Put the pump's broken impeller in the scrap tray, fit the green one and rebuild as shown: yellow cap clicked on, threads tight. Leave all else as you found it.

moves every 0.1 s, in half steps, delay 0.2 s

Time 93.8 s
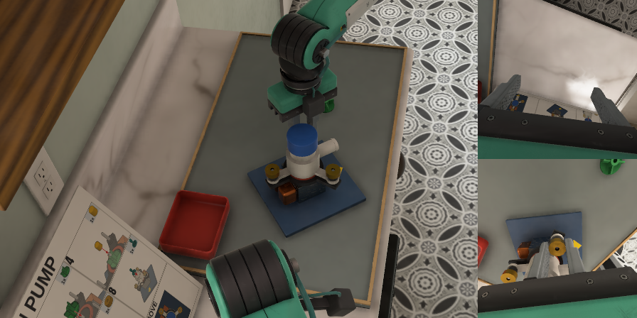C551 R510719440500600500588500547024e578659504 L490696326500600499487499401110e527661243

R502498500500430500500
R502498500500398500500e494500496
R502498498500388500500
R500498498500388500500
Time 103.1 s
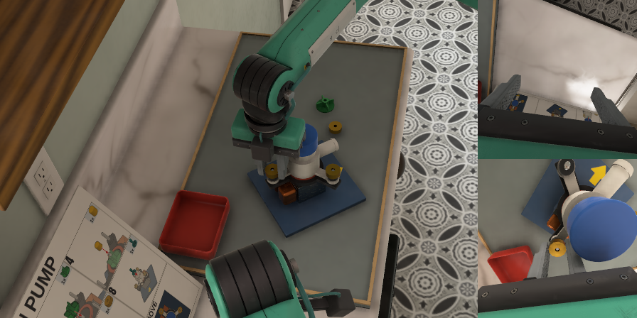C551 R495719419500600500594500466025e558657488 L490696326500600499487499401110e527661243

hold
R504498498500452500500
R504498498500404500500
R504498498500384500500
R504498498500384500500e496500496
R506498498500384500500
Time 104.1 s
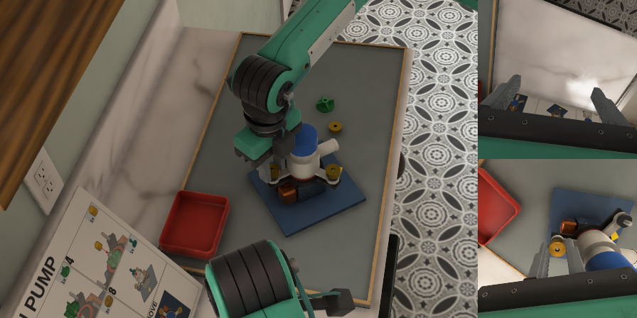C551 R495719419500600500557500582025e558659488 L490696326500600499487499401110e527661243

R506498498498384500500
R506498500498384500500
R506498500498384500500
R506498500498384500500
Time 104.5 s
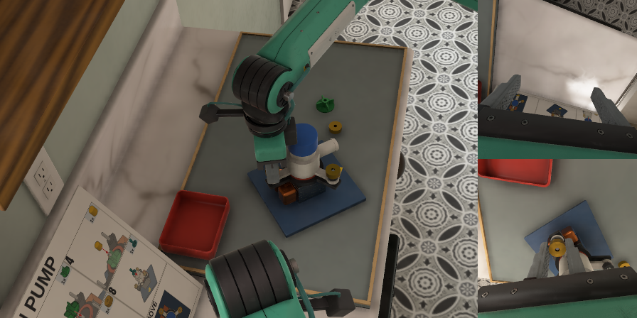C551 R495719419500600500464500593025e558659488 L490696326500600499487499401110e527661243

R506498500500384500500e498500498
R506498500500384498500
R506498500500384498500
R506498500500384498500
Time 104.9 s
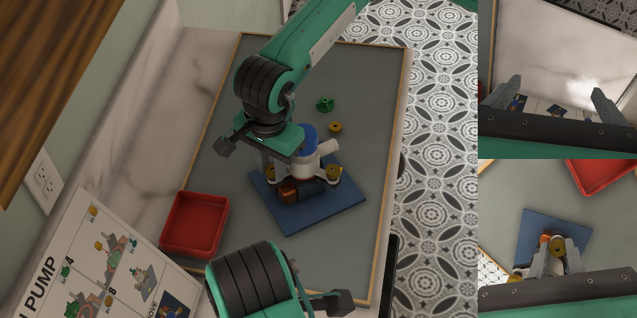C551 R495719419499600500410499543025e558659488 L490696326500600499487499401110e527661243

R504498500500384498500
R504498500500384500500e498498498
R504498500500386500500 Le496510506
R504498500500386498500
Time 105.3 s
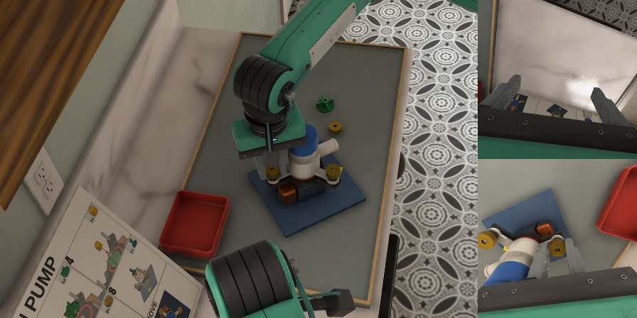C551 R495719419499600500408500460025e558660488 L490696326500600499487499401110e527661243

R504498500500386500500
R504498500500386500500
R504498500500384500500e498498498
R504498500500384500500
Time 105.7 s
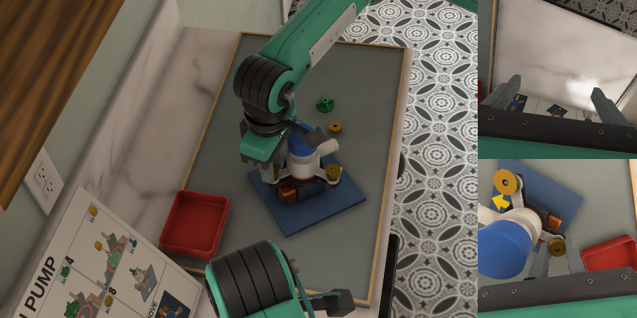C551 R495719419500600500481500402025e558661488 L490696326500600499487499401110e527662243

R504498500500394500500
R504498500500434500500
R504498500500476500500
hold
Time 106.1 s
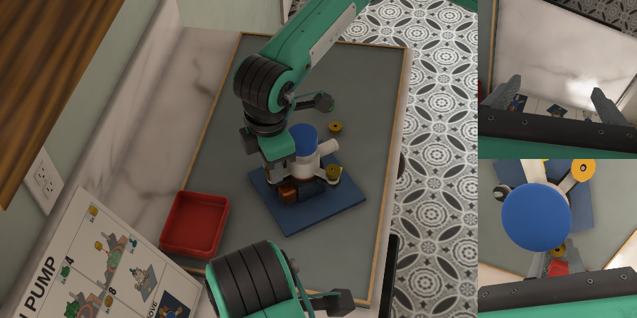C551 R495719419500600500548500412025e558661488 L490696326500600499487499401110e527662243

hold
R504498500500500500510
R504498498500500500505
hold
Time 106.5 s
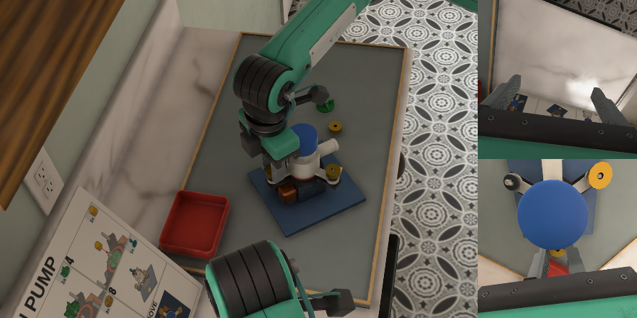C551 R495719419500600500552500415033e558661488 L490696326500600499487499401110e527662243

hold
R502498500500528500500
R502498500500576500500
R502498502500608500500e498496496 Le496502504
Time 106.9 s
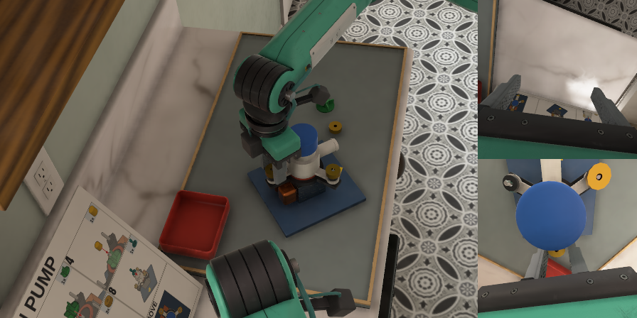C551 R495719419500600500545500411030e558661488 L490696326500600499487499401110e527662243

R502498502500618500500
R502496500500620500500
R502496498500620500500
R502498500500618500500
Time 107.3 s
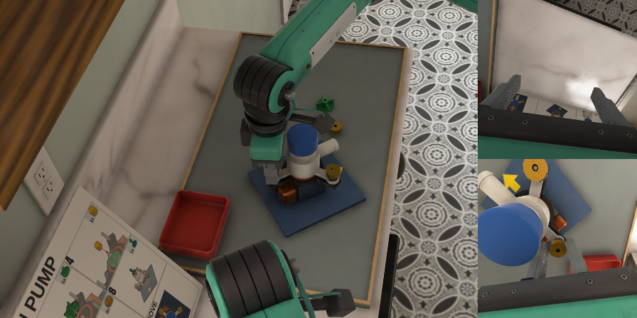C551 R495719419500600500462500407030e558660488 L490696326500600499487499401110e527662243

R502498500500618500500e498496498
R504498500500620500500
R504498500500620500500
R502500500500620500500
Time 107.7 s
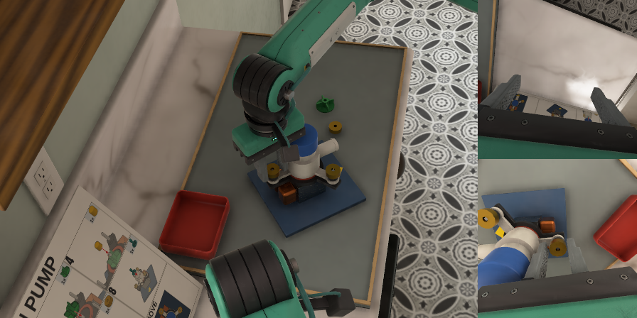C551 R495719419500600500404500471030e558660488 L490696326500600499487499401110e527661243

R502498500500620500500e496492494
R502498500500620500500
R502496498502620500500
R502498500502620500500
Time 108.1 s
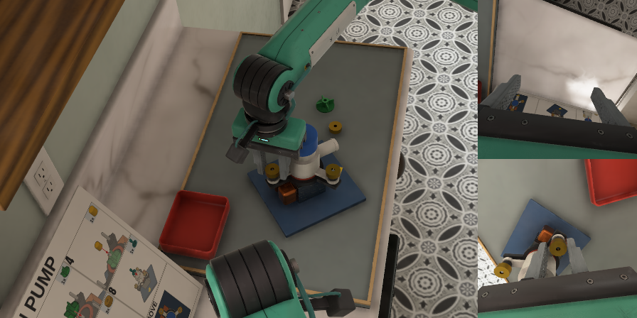C551 R495719419500600500418500557030e558659488 L490696326500600499487499401110e527662243

R502500500500618500500
R502498500500618500500
R502498500500620500500
R502498500502620500500e496494496
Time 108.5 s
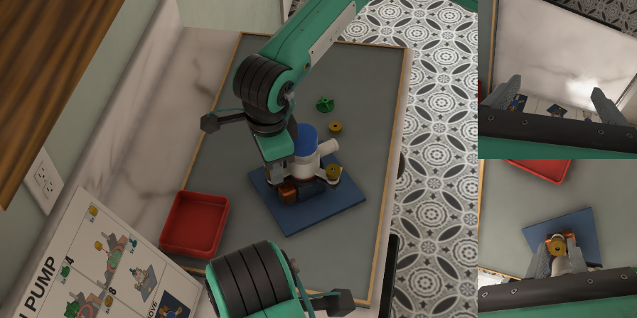C551 R495719419500600500493500600030e558659488 L490696326500600499487499401110e527662243

R502498500502620500500
R502498498500604500500
R504500500500574500500
R502498500500544500470
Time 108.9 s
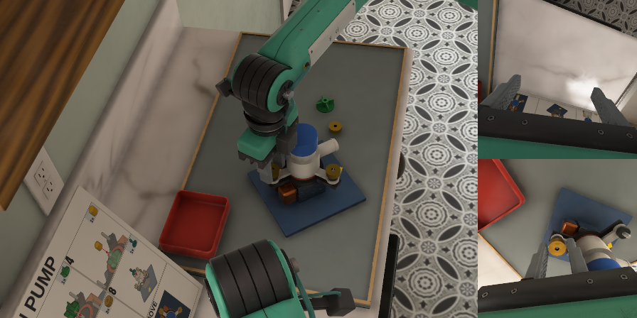C551 R495719419500600500571500570030e558658488 L490696326500600499487499401110e527662243

R502498500500518500500
hold
hold
R504498500500474500500
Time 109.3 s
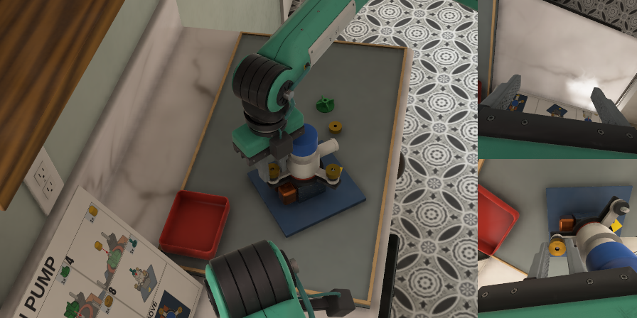C551 R495719419500600500584500555025e558658488 L490696326500600499487499401110e527662243

R504498500500430500500e498498498
R504498500500398500500
R504498500500388500500
R504498500500388500500
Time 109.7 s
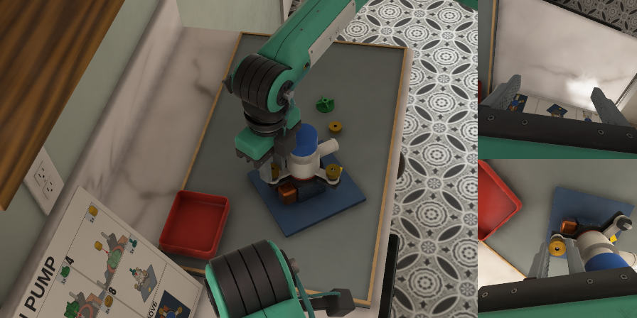C551 R495719419500600500542500591025e558658488 L490696326500600499487499401110e527661243

R504498500500386502500
R504498500498386500500e500500500
R504498500498386500500
R504498498500388500500
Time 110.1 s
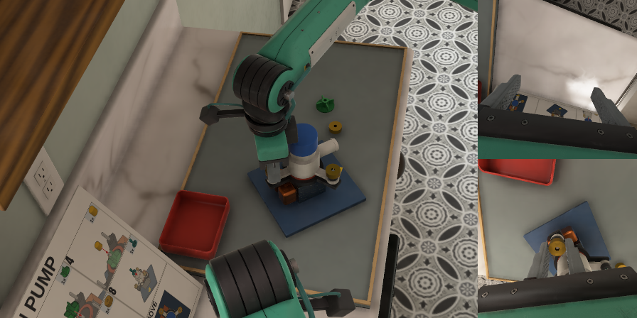C551 R495719419500600500470500595025e558659488 L490696326500600499487499401110e527661243

R504498498498388500500
R504498498498386500500
R504498498500386500500e498500498
R504498498500386500500
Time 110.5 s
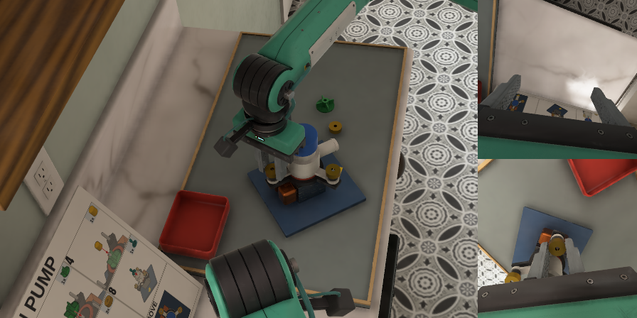C551 R495719420500600500405500531025e558660488 L490696326500600499487499401110e527661243

R504498498500386500500
R504498498500388500500
R506498498500388500500
R506498498500386500500e498500498
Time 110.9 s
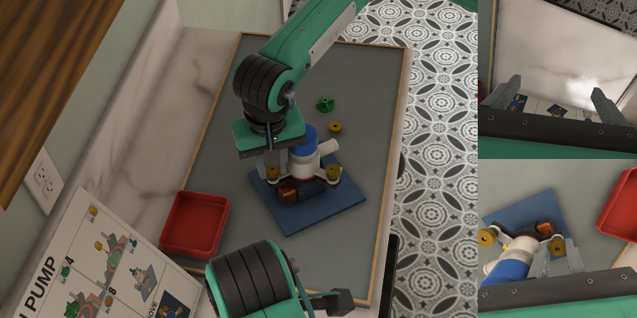C551 R495719420500600500409500458025e558660488 L490696326500600499487499401110e527661243

R506498498500386498500
R506498498500386498500
R506498498500386498500
R506498498500388498500
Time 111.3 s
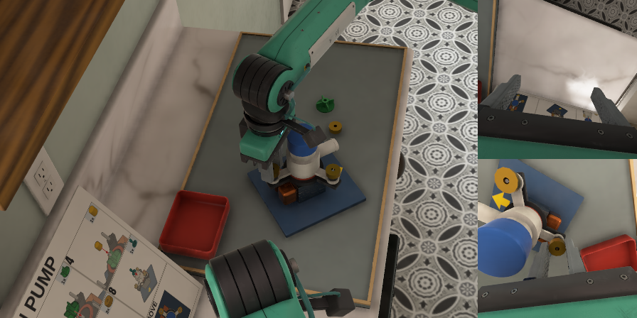C551 R495719419499600500472500404025e558660488 L490696326500600499487499401110e527661243

R506498500500388498500e498500496 Le496502504
R506498500500412498500
R506498500500456498500
hold
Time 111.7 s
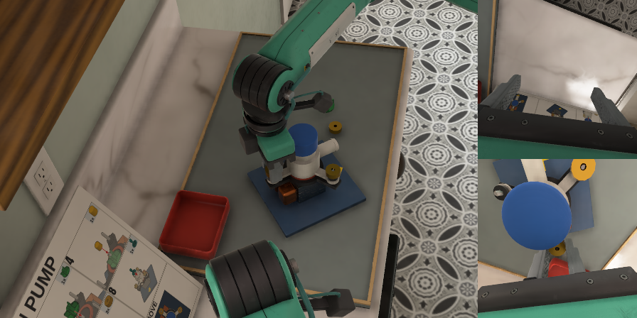C551 R495719419500600500547500412025e558660488 L490696326500600499487499401110e527661243

hold
R504498500500500500500
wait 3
R502498500500500500500
hold
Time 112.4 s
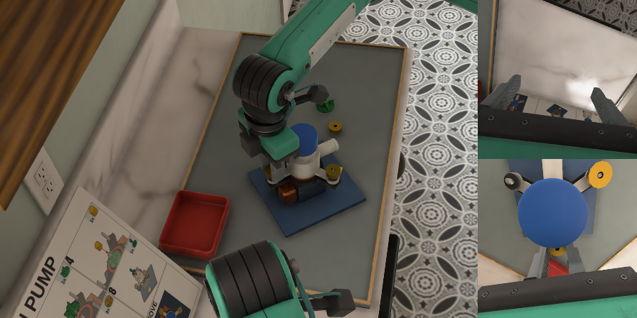C551 R495719419500600500552500415025e558660488 L490696326500600499487499401110e527661243

hold
hold
R502498500500500500510
R502498500500500500505
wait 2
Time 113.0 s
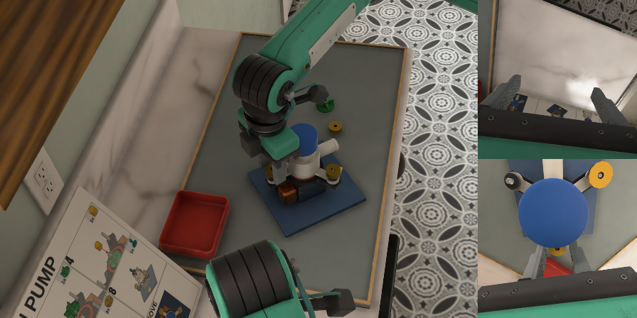C551 R495719419500600500552500415030e558661488 L490696326500600499487499401110e527661243

hold
R504498500500534500500
R506498500500582500500
R504498500500610500500
R502498500500618500500
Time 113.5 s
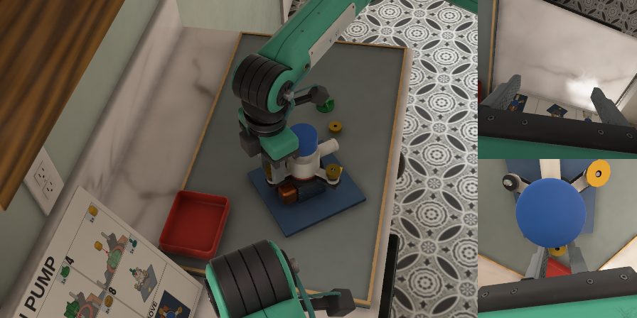C551 R495719419500600500536500407030e558661488 L490696326500600499487499401110e527661243

R502498500500620500500e498498498
R502498500500620500500
R502498500500620500500
R504500500500620500500e498498498
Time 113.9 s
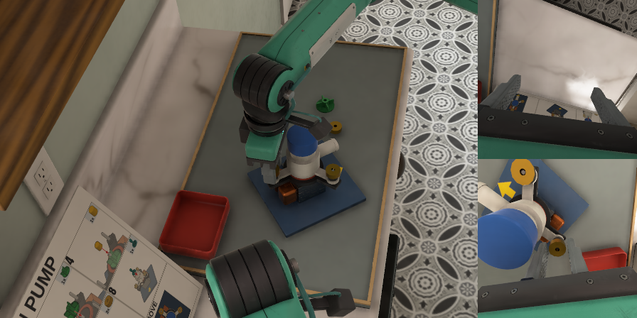C551 R495719419500600500441500419030e558660488 L490696326500600499487499401110e527661243

R502498500500620500500
R502498500500620500500
R502500500500618500500e498498496
R502498500500618500500
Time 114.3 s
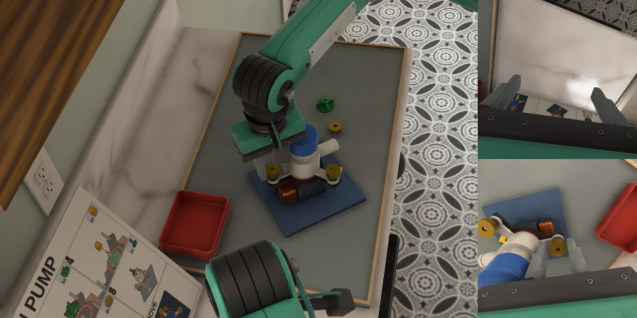C551 R495719419500600500400500496030e558660488 L490696326500600499487499401110e527660243

R502496500500620500500
R502494500502620500500
R504498500502620500500
R502500498500618500500e496496496
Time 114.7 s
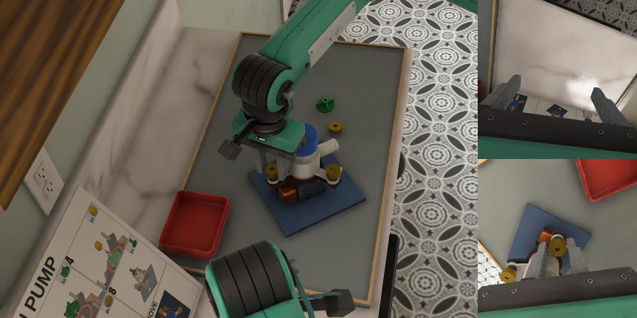C551 R495719419500600500427500568030e558659488 L490696326500600499487499401110e527662243

R502500500500620500500
R502498500500620500500
R502500500502620500500
R502498500502620500500
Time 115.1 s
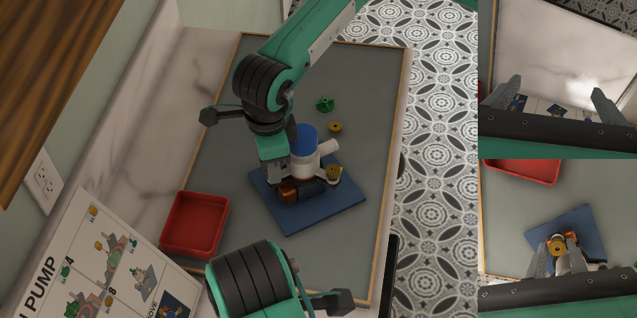C551 R495719419500600500507500600030e558659488 L490696326500600499487499401110e527661243

R502498500500600500500e496492494
R502498500500572500470
R502496500500542500500
R502496500500516500500
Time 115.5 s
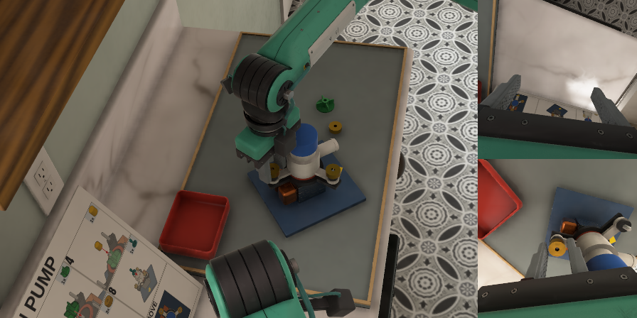C551 R495719420500600500576500565029e558658488 L490696326500600499487499401110e527662243

hold
hold
R502496500500470500500
R502496500500424500500
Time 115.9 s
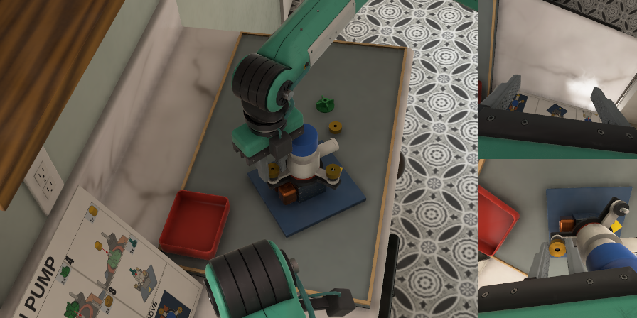C551 R495719419500600500584500554024e558658488 L490696326500600499487499401110e527662243

R502496500500396500500
R502496500500390500500
R504496500500388500500
R504496500500386500500e496498496
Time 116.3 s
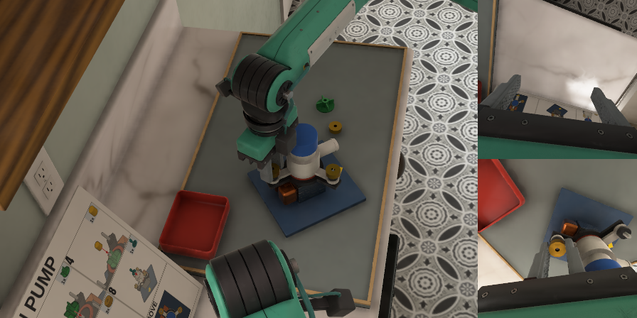C551 R495719419500600500541500591024e558659488 L490696326500600499487499401110e527662243

R504496500498386500500
R504496500498386500500
R502496500498388500500
R502496500498388500500
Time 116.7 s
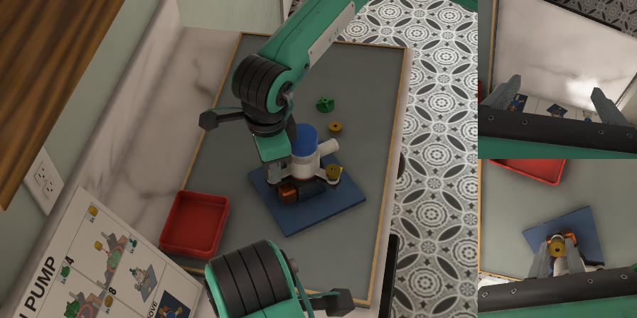C551 R495719419500600500458500591024e558659488 L490696326500600499487499401110e527661243

R502496500498386500500e500498500
R502496500498386500500
R502496500500388500500
R502496500500388500500
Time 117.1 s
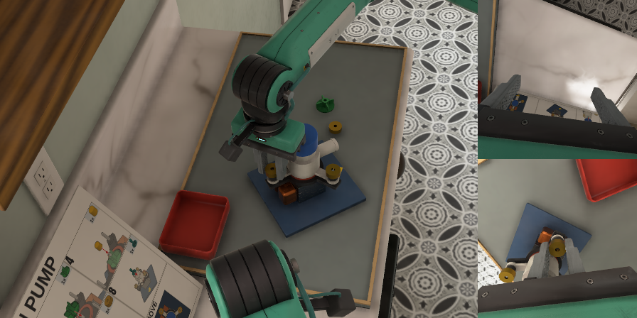C551 R495719419500600500404500528024e558660488 L490696326500600499487499401110e527661243

R502496500500386500500
R502496500500386500500e498500498
R502496500500388500500
R502496500500388500500
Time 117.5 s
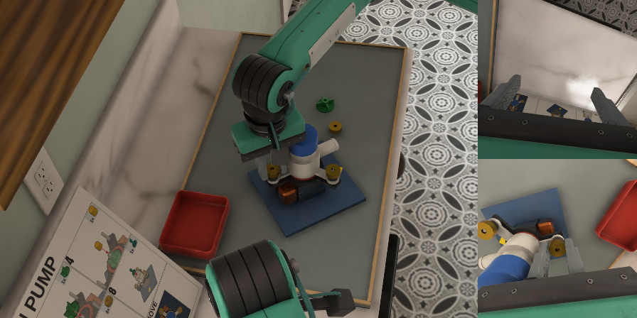C551 R495719419500600500415500447024e558660488 L490696326500600499487499401110e527661243

R502496500498386500500
R502496500498386500500e500498500
R502496500500388500500
R502496500500388502500
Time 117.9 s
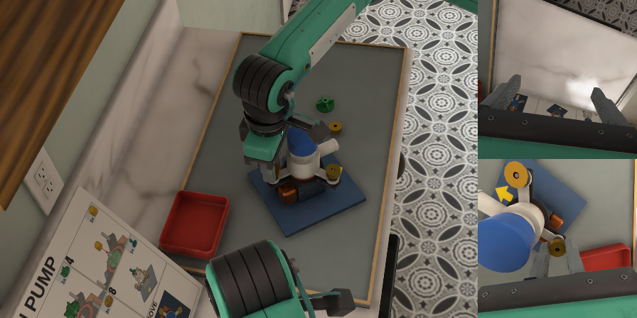C551 R495719419500600500495500400024e558661488 L490696326500600499487499401110e527661243

R502496500500416500500
R502496500500462500500
hold
hold
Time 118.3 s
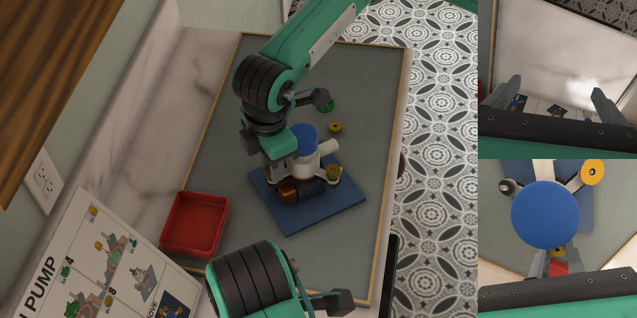C551 R495719419500600500551500414024e558661488 L490696326500600499487499401110e527661243

hold
hold
R502494500
hold
hold
R502494498500500500510
R502494498500500500506
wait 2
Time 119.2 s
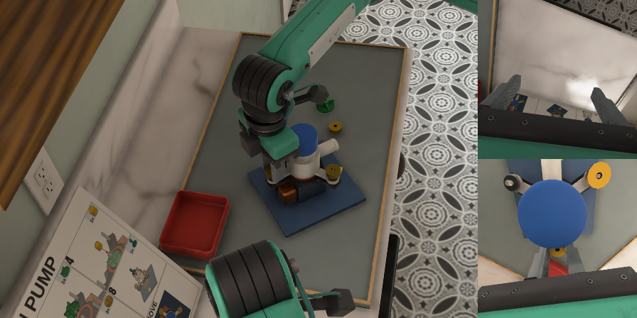C551 R495718419500600500551500414034e558661488 L490696326500600499487499401110e527661243

R502500500500510500500
R502500500500554500500
R502498500500598500500
R504498500500616500500e500496500
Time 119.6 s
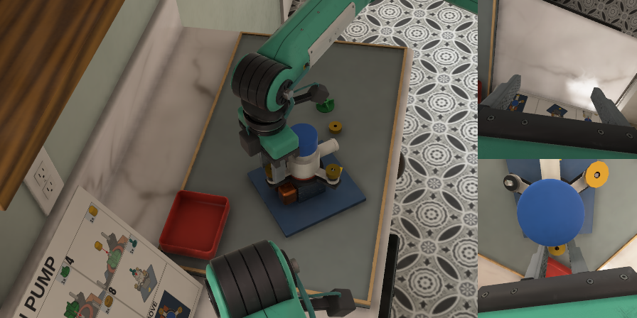C551 R495718419500600500544500410030e558661488 L490696326500600499487499401110e527661243

R504498500500618500500
R502498500502618500500
R502498500502620500500
R502498500500620500500e500496500
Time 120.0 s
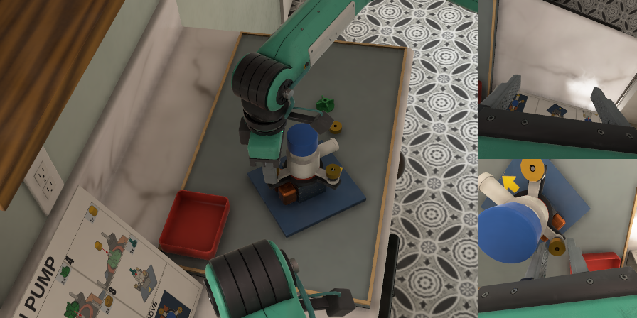C551 R495718419500600500451500413030e558660488 L490696326500600499487499401110e527661243

R502498500500620500500
R502498500500620500500
R502498500500618500500
R502498500502620500500
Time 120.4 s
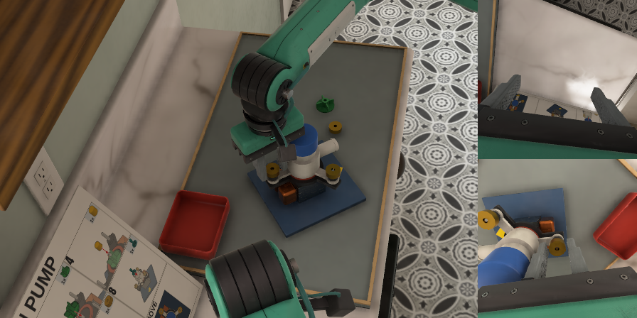C551 R495718419500600500401500485030e558660488 L490696326500600499487499401110e527661243

R502498500502620500500e498496498
R504498500500618500500
R504498500500620500500
R502500500502620500500e496496494
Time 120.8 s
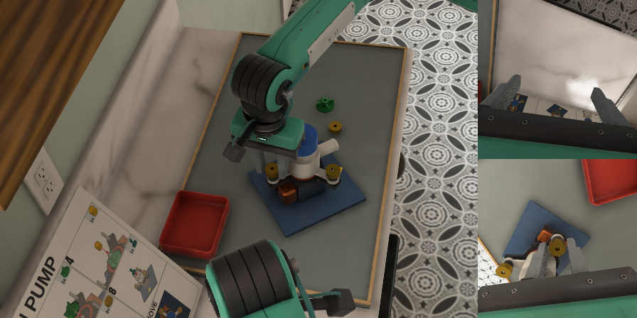C551 R495718419500600500419500559030e558659488 L490696326500600499487499401110e527660243

R502498500502618500500
R502496500500620500500
R502496500500620502500
R502498500502620500500e496496496
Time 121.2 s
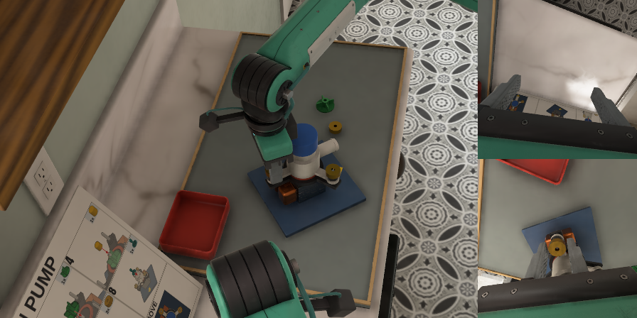C551 R495718419501600500496500600030e558659488 L490696326500600499487499401110e527662243

R502498500502614500500
R502498498500586500500
R502500498500556500470
R502498500500528500500
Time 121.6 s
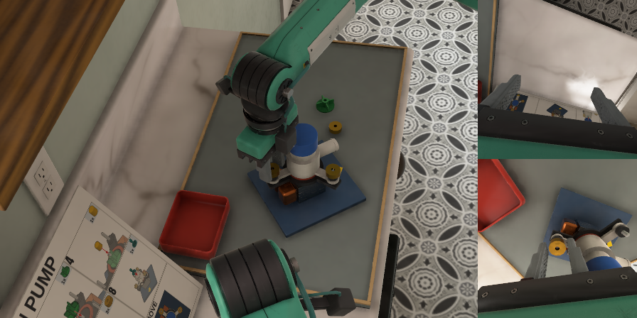C551 R495718419500600500573500569030e558658488 L490696326500600499487499401110e527661243

hold
hold
R502498500500490500500
R502498500500448500500
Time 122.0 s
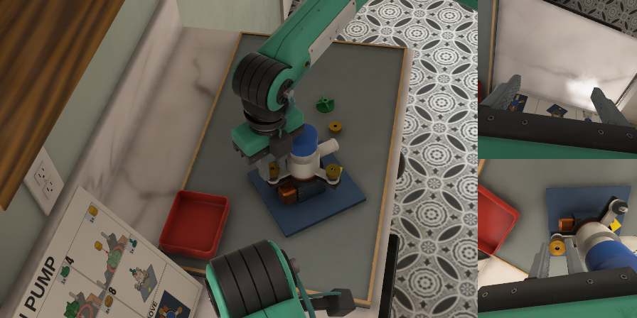C551 R495718419500600500584500554023e558658488 L490696326500600499487499401110e527661243

R502498500500408500500e498498498
R502498500500390500500
R502498500500388500500
R502498500498388500500
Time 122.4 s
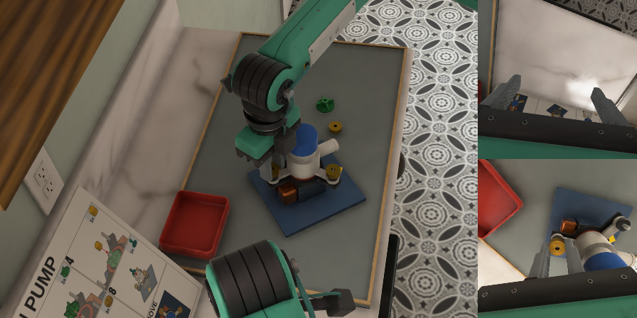C551 R495718419500600500550500586023e558658488 L490696326500600499487499401110e527661243

R502498500498386500500
R502498500500386500500e498502498
R502498500498386502500
R502498498498388500500
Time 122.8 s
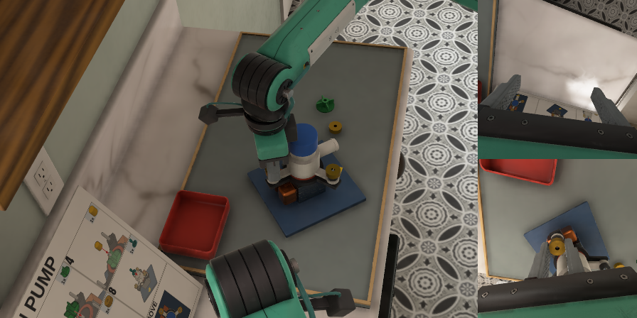C551 R495718419500600500468500595023e558659488 L490696326500600499487499401110e527661243

R502498498498388500500
R502498498498386500500e498502498
R502498498498386500500
R502498498498388500500
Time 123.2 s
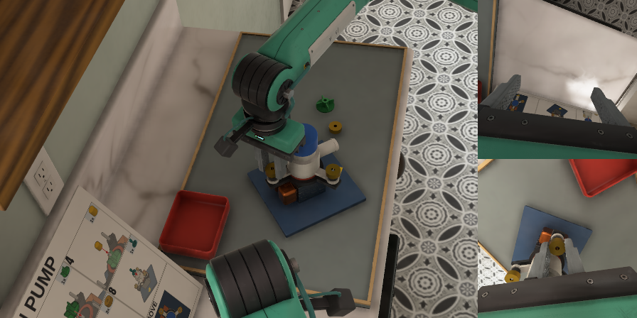C551 R495718420500600500404500528023e558660488 L490696326500600499487499401110e527661243

R502498498498388500500
R502498498500386500500e498500498
R502498498500386500500
R502498498500388500500
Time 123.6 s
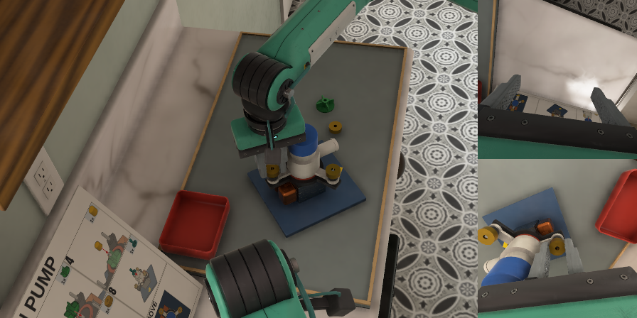C551 R495718420500600500410500456023e558660488 L490696326500600499487499401110e527661243

R504498498500388500500
R504496498500386500500
R504496498500386500500e498500498
R504492500500388500500
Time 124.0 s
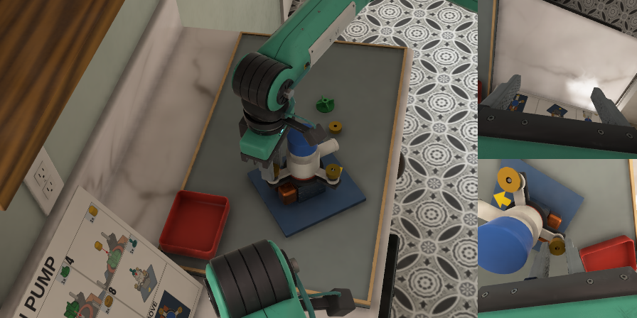C551 R495718419500600500474500404023e558661488 L490696326500600499487499401110e527661243

R504490500500398500500
R502494500500438498500
hold
R502498500500498500500
